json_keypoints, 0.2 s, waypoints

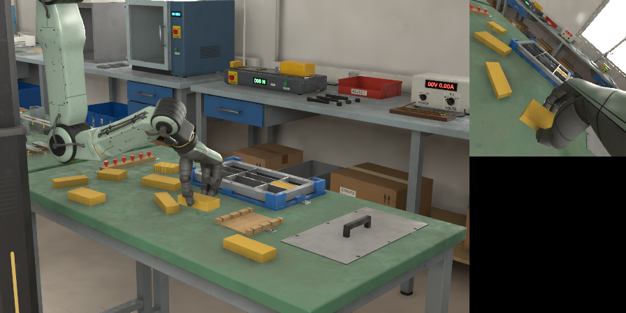R 329 -245 84, 0 0 -100, 94 33 0, 43, tips 20 25 149, 30 87 150, 9 87 150, -13 50 69. Base. Camera -472 -1691 624, 51 82 -26, 85 -53 0
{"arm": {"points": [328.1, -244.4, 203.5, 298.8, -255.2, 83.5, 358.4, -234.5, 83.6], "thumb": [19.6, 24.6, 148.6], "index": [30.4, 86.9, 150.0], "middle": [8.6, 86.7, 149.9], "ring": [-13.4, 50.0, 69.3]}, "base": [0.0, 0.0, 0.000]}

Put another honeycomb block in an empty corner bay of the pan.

{"arm": {"points": [361.8, -211.2, 225.4, 339.1, -219.3, 105.4, 385.1, -203.8, 105.4], "thumb": [20.7, 41.1, 145.6], "index": [29.6, 80.2, 148.8], "middle": [7.9, 78.8, 147.7], "ring": [-13.4, 51.3, 67.6]}}
